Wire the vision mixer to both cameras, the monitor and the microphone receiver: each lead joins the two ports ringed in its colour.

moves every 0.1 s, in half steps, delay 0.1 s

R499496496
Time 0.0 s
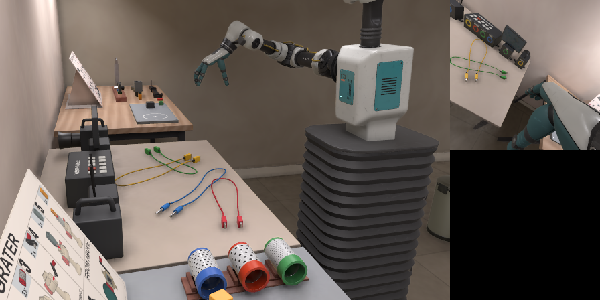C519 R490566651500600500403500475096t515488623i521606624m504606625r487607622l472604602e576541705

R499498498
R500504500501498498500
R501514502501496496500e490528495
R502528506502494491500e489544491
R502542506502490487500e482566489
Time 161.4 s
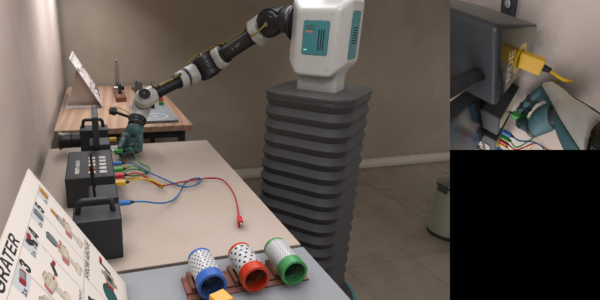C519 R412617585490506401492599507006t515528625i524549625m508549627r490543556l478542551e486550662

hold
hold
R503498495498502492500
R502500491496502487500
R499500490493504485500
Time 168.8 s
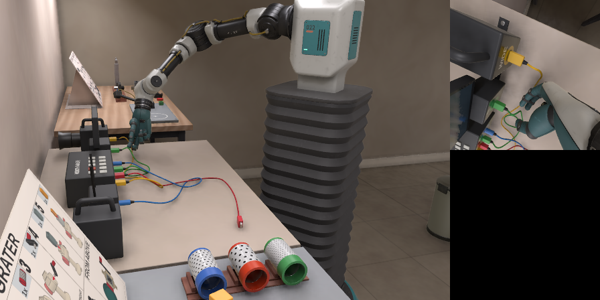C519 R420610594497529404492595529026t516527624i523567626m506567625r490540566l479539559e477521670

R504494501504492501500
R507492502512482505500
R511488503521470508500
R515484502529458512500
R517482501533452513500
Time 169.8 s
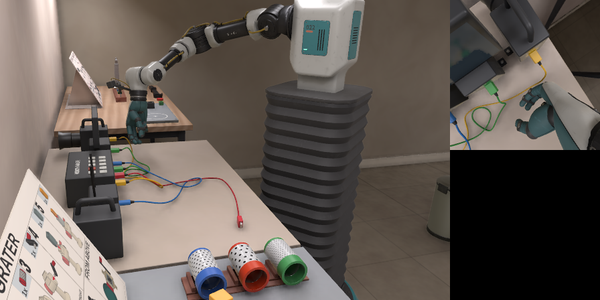C519 R427607596538565434454575548026t516527624i523567626m506567625r490540566l479539559e477525668

R523486499533450513500
R522486498534450515500
R522486498534448515500
R525488499534448515500
R525488499533450513500
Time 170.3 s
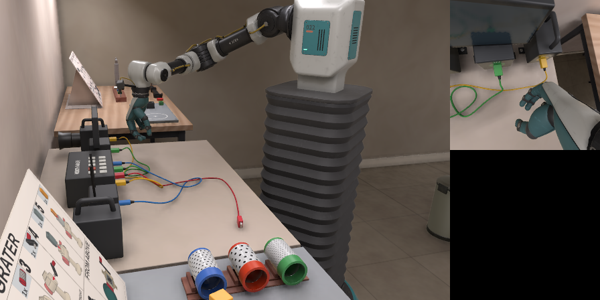C519 R432605598549583475427555540026t516527624i523567626m506567625r490540566l479539559e481542663

R525488499533452513500
R520490498526462511500
R515494500519474507500
R508496500509486503500
hold
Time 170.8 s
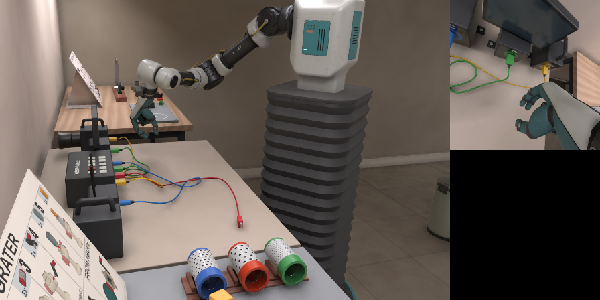C519 R437604599544589509412541524026t516527624i523567626m506567625r490540566l479539559e488558653

hold
hold
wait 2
R499498498
hold
hold
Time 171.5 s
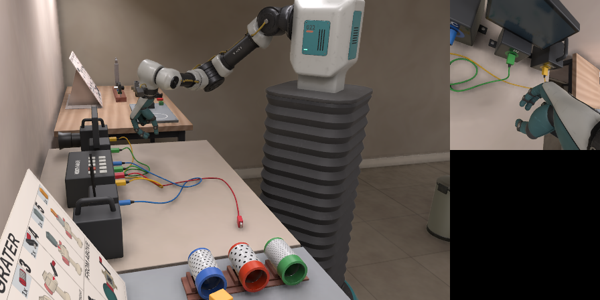C519 R437604599544589511412541523026t516527624i523567626m506567625r490540566l479539559e488559652

R502498499
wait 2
B503504501
B509511504
B517519507
B523527509
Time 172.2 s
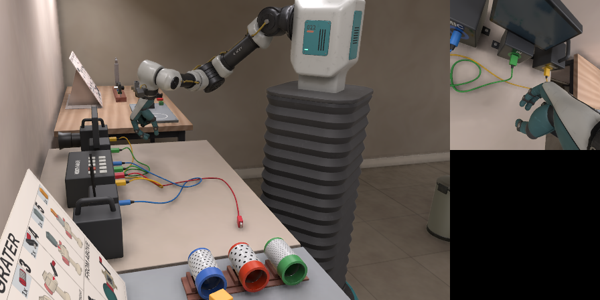C519 R438604596544589510411541522026t516527624i523567626m506567625r490540566l479539559e489559649

B529534511
B534540514
B538545516
R500498500 B541549517
B544551517
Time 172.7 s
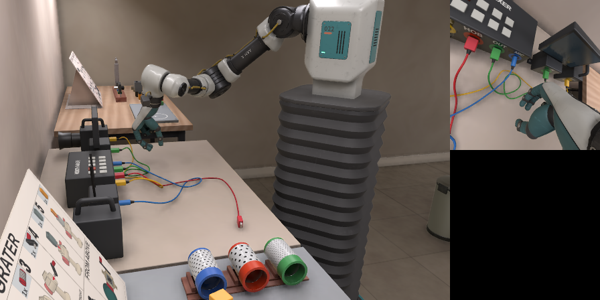C519 R446604562543589513410541518026t516527624i523567626m506567625r490540566l479539559e494559621

B545553518
B545554518
B544553518
B542550517
B538546516
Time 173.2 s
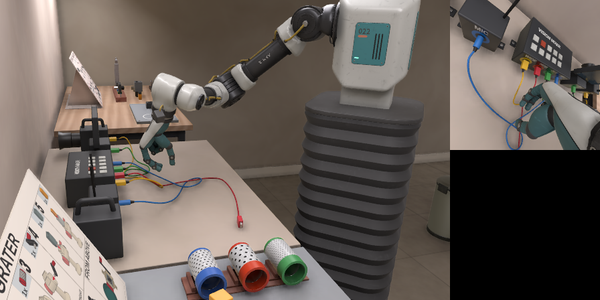C519 R460604518542589516409541512026t516527624i523567626m506567625r490540566l479539559e504559580

B535541515
B530535513
B525529510
B519522507
B512514505
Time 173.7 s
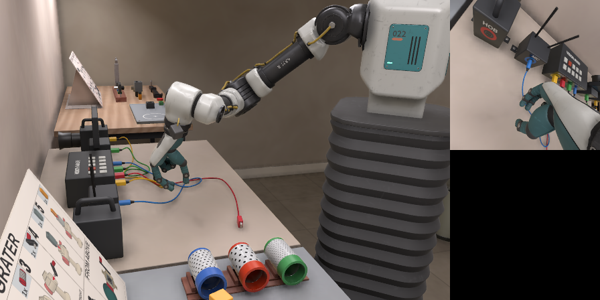C519 R472604488541589518409541508026t516527624i523567626m506567625r490540566l479539559e513559551

B505506502
hold
hold
hold
hold
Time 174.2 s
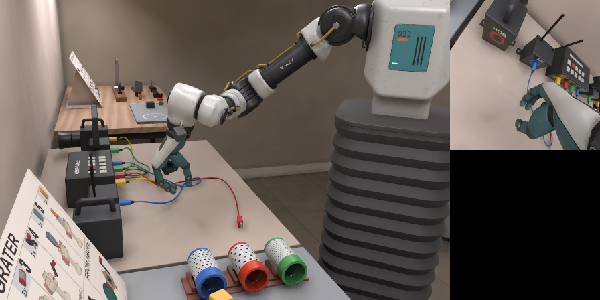C519 R473604485541589518409541508026t516527624i523567626m506567625r490540566l479539559e515559546

hold
hold
hold
hold
hold
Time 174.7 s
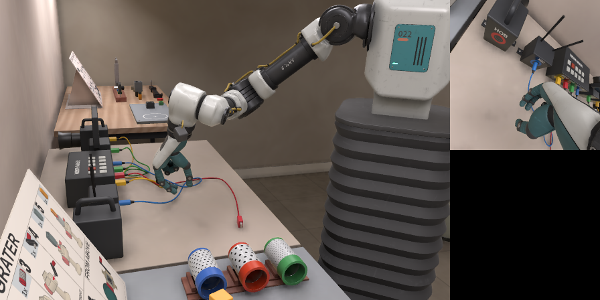C519 R474604484541589518409541508026t516527624i523567626m506567625r490540566l479539559e515559545

hold
R518494499496500507500t499495500i500505500m500505500
R540492501490502516500t499494500m500506500
R568492503480502525500
R587494503472502531500t500498500
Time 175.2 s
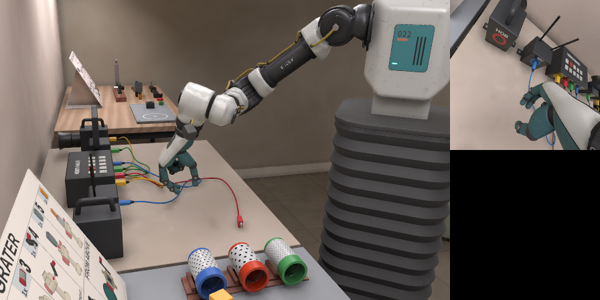C519 R478604484535593514406535507035t515522625i523572626m506572625r490540566l479539559e515558550

R599500502462500534500
R600506499456498534500
R594512499453496531500
R584520500450494528500
R571528502453492525500
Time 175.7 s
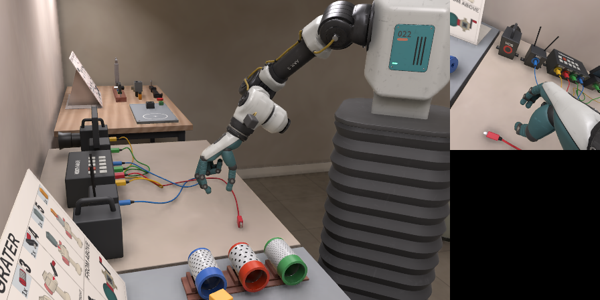C519 R499605484508598480400508498037t515521625i523572626m506573625r490540566l479539559e528557572

R559538503458490521500
R544536501469492514500
R529530500478494509500
R514518498
hold
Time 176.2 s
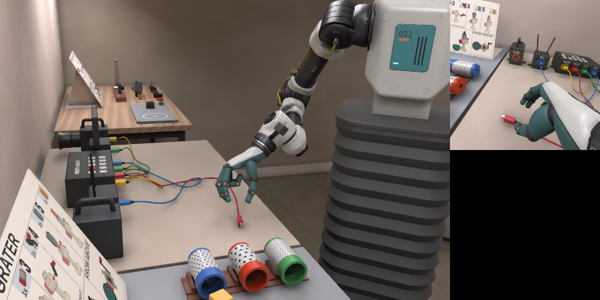C519 R510612484498589454401493492037t515521625i523572626m506573625r490540566l479539559e560564584

hold
hold
hold
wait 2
R502498493
hold
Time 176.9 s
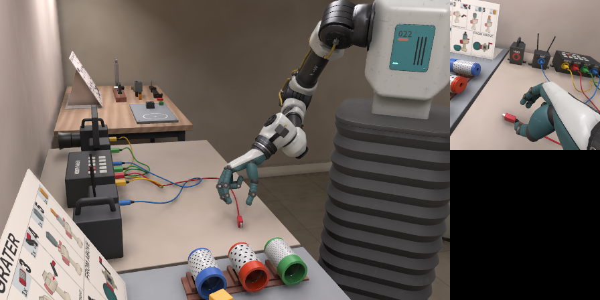C519 R510613484498588453401493492037t515521625i523572626m506573625r490540566l479539559e562564585

hold
hold
R502510491t500506500i500494500m500495500
R502524485498498501500
R502538479t500506500i500494500m500495500
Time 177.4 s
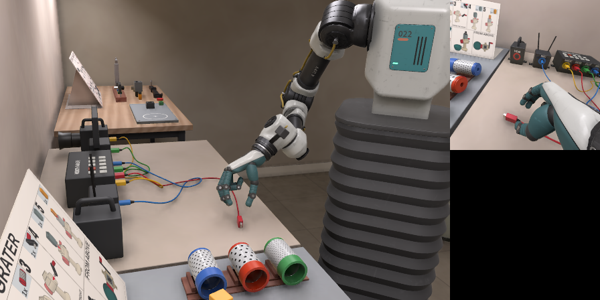C519 R511614483498588453401493492031t515524625i524569626m506571625r490540566l479539559e563565583

R503542476500498500500t500505500i500494500m500495500
R504536478t500505500i500494500m500495500
R504522484t500504500i500494500m500495500
R502510491t500504500i500494500m500495500
Rt500505500i500494500m500495500
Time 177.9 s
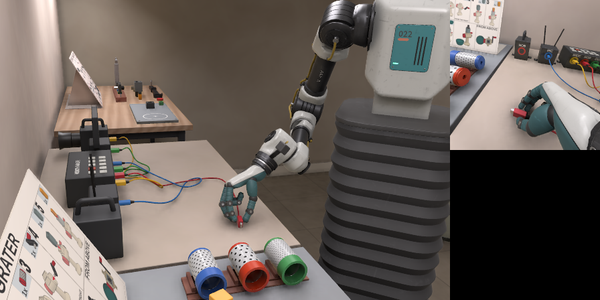C519 R511623479498588452401493491015t515531625i524560626m506563625r490540566l479539559e570572576

Rt500505500i500493500m500495500
Rt500500499i500498499m500495500
Rm500495500
Rt500507498i499494498m500499499
Rt501514497i499492498m500498498r500500498l500500498
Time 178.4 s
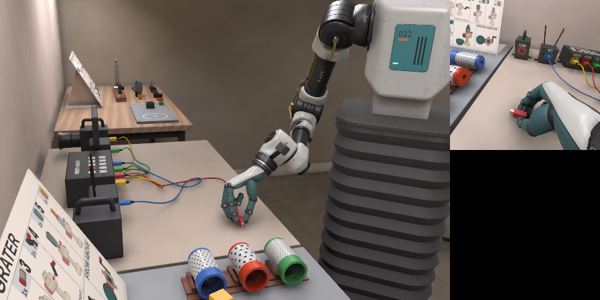C519 R511623479498588452401493491010t515532624i524556626m506556626r490540566l479539559e570573576

Rt501517496i498491498m500497498r500500497l501500497
Rm500495498
Ri498491497r500500497l501501497
Rt502514496m499494497r500500497
Rt502515495i498490496m499493497l500500498
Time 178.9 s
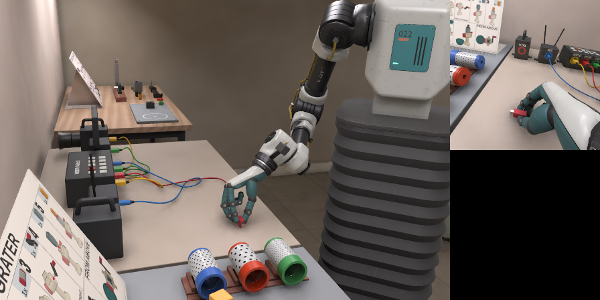C519 R511623479498588452401493491007t514535625i525555627m507558625r490540562l479540556e571573576

Rt503515495r500500497l500500498
R499494496t503516495l500500498
R497484497r500501497l500501498
R488468493497502497500l500501498
R476452489495506491500t503517494
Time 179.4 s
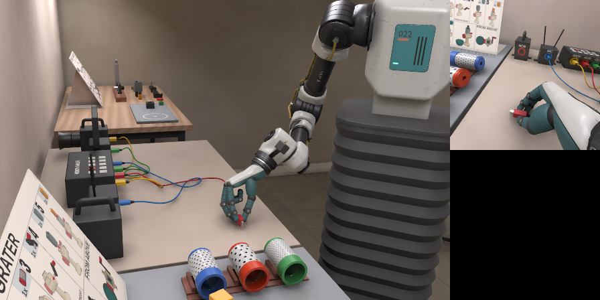C519 R510621479498588452401493491007t514534625i525555626m506557625r491541558l479540552e570572576

R458444479492512486500t503518494r499501499l500501499
R439444470487516479500i497490497
R425450464483522472500i497489496m500492496r499501499
R414458463481528464500r500502499
R414466463479532458500t504519494
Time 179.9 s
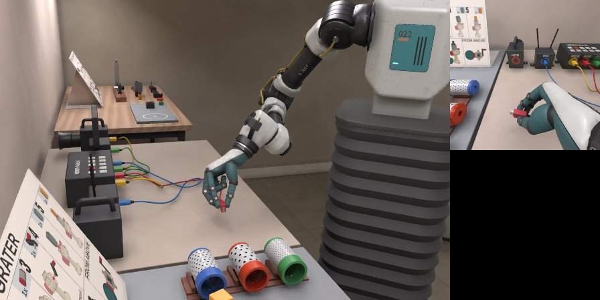C519 R497609473507582443401510503007t514534625i525555626m507557625r490542556l478541551e544564577

R418474464477534457500t504519493m499492496
R428482467474534456500
R434488470474534454500
R441492472474534454500
R448498474476536455500
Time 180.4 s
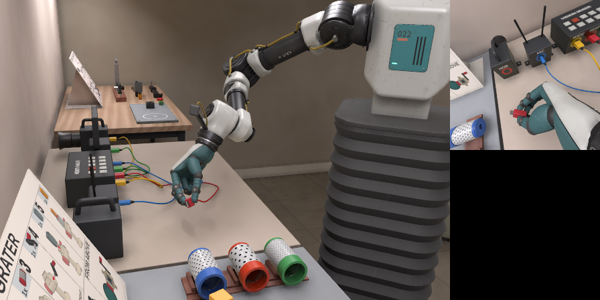C519 R479604464516563424416549523007t515534625i525555626m507557625r490543556l478541551e515542570

R454504478476536455500
R458508479474536454500
R463510480474534454500
R467512481474534456500
R472516483476534455500
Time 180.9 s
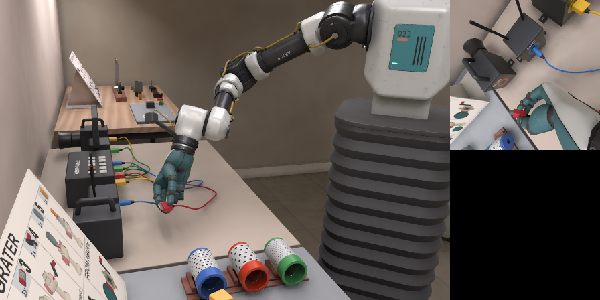C519 R467605458511539408451582529007t515534625i525555626m507557625r490543556l478541551e512545564

R476518484476534455500
R481520485476534455500
R483524484477534457500
R483526486477532459500
R483524486479526465500
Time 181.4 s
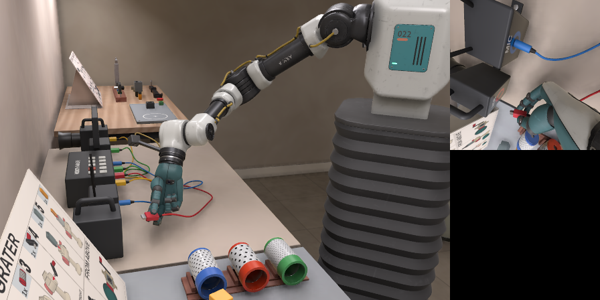C519 R460610454494518402494598518006t515534625i525555626m507557625r490543556l478541551e514552558

R480522489484520474500t505519493
R478520490490514482500
R478516490495508489500
R483508493498504494500
R490504495
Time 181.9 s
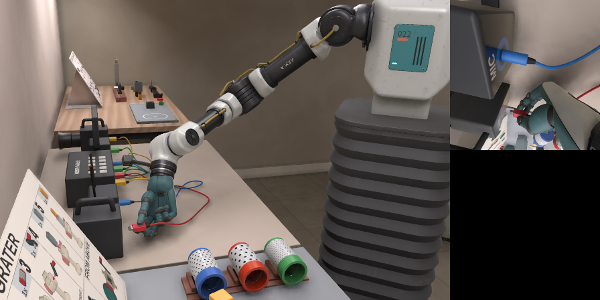C519 R454615451483509402514599506007t515534625i525555626m507557625r490543556l478541551e516558551

hold
hold
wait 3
R502494501
R503494503
hold
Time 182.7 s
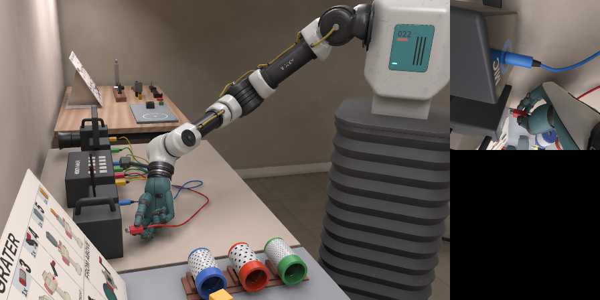C519 R453616451482509402515599507007t515534625i525555626m507557625r490543556l478541551e516559549

hold
hold
R499498498496502501500
R495498497494504502500
R493500498493504504500
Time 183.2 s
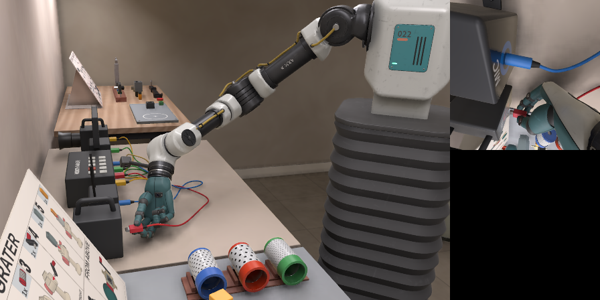C519 R453616451481508402514599505007t515534625i525555626m507557625r490543556l478541551e516559549

R493498498495504504500
R493496498496502501500
R493494496
R493496496
R494496495
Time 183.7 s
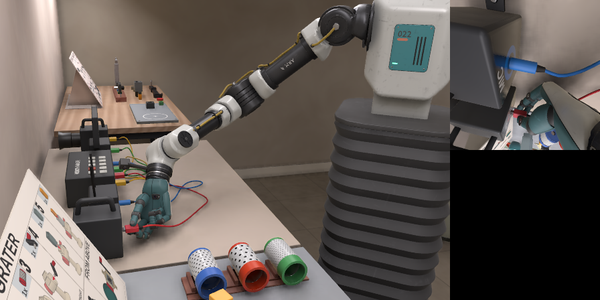C519 R451616451480504402513599501006t515534625i525555626m507557625r490543556l478541551e516559548

hold
hold
R492496494496500499500t507523492i496487495m499491496
R488494493493502498500t508531486i495483492m499487493
R483492491494502500500t508532485m499486493
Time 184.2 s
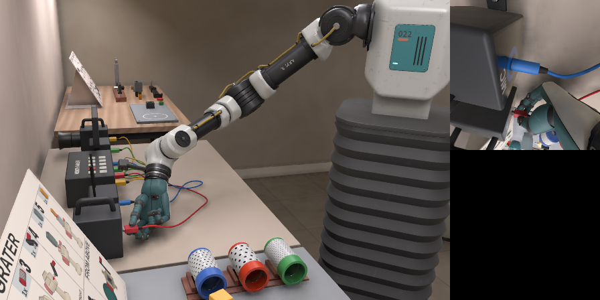C519 R450616451480503402514599500006t514535624i524554626m506557625r490543556l478541551e516560547

R482492489t509532485
R480492487i498482492
R481492487
R484490490
Rt508531486
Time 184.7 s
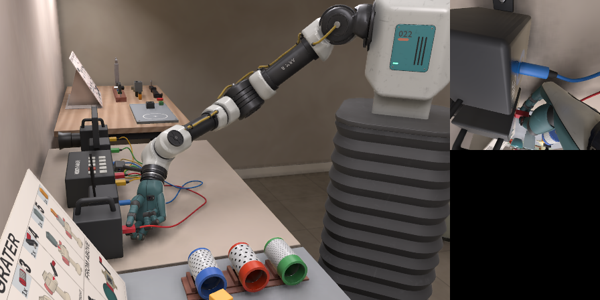C519 R448616450480501402514599498005t510535624i517555626m506557624r490543556l478541551e515560544

hold
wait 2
R493492492
R498492494
R503494497
R506496500
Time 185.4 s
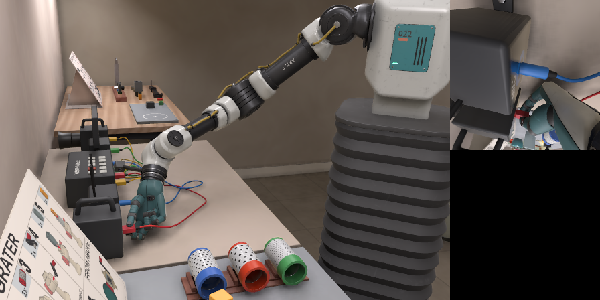C519 R448616450479501402514599498005t510536624i517555626m507557624r490543556l478541551e515560544

hold
hold
hold
R504496499502500499500t504517495i503488496m499493497
R502496499504500501500t499500500i500499500m500499500
R499494498507500502500t500498500i499502500m500502500
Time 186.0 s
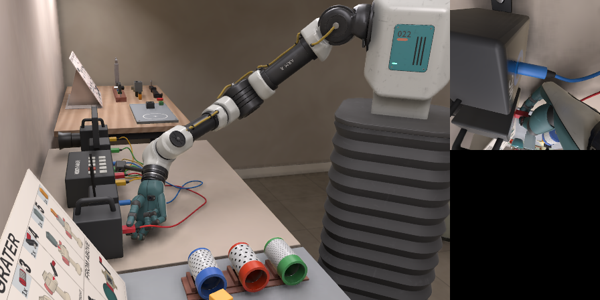C519 R448616450479501402514599498006t511535624i518555626m507557625r490543556l478541551e515560545

R499492498509500503500t500497500i498504500m500504500
R501490498512498505500t502492500i498511500m500510500r500499502l500499501
R502490499516500504500t503492500i502510500m500508500r500497503l501497503
R506492507516500504500t503496500i504508500r500499505l500498505
R513496515514500504500t503499500i503504500r500499503l500499503
